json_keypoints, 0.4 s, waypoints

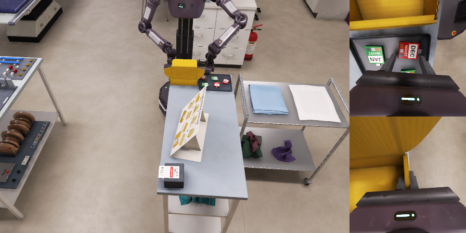R 497 -98 845, 62 0 -78, 0 -100 0, 9. L 446 193 839, -1 -6 -100, -99 16 0, 65. Base. Camera 2145 5 2181, -68 -3 -73, -5 100 1
{"right": {"points": [422.5, -98.8, 938.7, 497.4, -83.8, 845.0, 497.4, -112.8, 844.8]}, "left": {"points": [447.0, 199.5, 958.9, 404.2, 199.5, 839.0, 488.4, 186.2, 839.2]}, "base": [0.0, 0.0, 0.000]}

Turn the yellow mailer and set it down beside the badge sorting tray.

{"right": {"points": [422.2, -98.6, 936.5, 497.5, -71.1, 843.1, 497.7, -126.1, 843.2]}, "left": {"points": [448.2, 200.0, 959.1, 406.6, 199.7, 839.2, 488.0, 186.8, 839.3]}}
